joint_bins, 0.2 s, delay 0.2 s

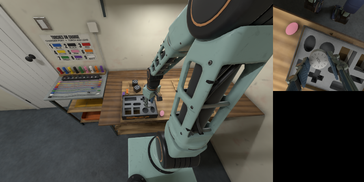R joints 1 11 4 139 -3 30 -31, 336 14 149, 1 -1 -100, -59 81 -1, 46. Torso joints 393. Base. Camera -5 130 724, 63 -4 -78, -7 -100 0

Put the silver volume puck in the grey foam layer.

126 137 127 129 126 119 132 71 128 128 128 128
